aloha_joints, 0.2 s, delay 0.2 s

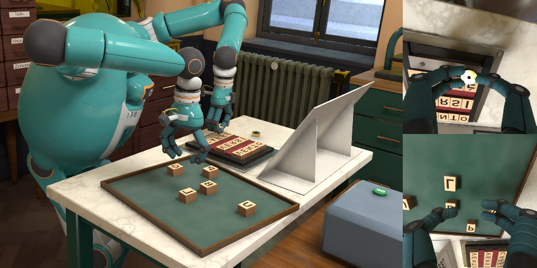R joints 112 100 -90 119 -78 80 65, 418 -355 84, 0 0 -100, -92 39 0, 38, tips 0 -28 129, 12 26 131, -12 26 131. L joints 129 43 -103 109 -75 65 160, 419 22 35, 0 1 -100, 28 96 0, 14, tips 0 17 129, 12 -15 130, -12 -14 130. Torso joints 419. Base. Camera 705 -1323 523, -23 91 -34, 96 27 6
[2.254, 0.757, -1.795, 1.908, -1.303, 1.131, 2.790, 0.11, 0.000, 0.017, 0.129, 0.012, -0.015, 0.130, -0.012, -0.014, 0.130, 1.958, 1.744, -1.570, 2.078, -1.354, 1.399, 1.132, 0.30, 0.000, -0.028, 0.129, 0.012, 0.026, 0.131, -0.012, 0.026, 0.131, 0.419, 0.000, 0.000, 0.000]

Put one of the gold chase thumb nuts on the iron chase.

[2.246, 0.752, -1.802, 1.907, -1.315, 1.124, 2.794, 0.00, 0.000, 0.010, 0.126, 0.012, -0.008, 0.127, -0.012, -0.009, 0.127, 1.958, 1.743, -1.570, 2.076, -1.354, 1.399, 1.131, 0.30, 0.000, -0.028, 0.129, 0.012, 0.026, 0.131, -0.012, 0.027, 0.131, 0.419, 0.000, 0.000, 0.000]
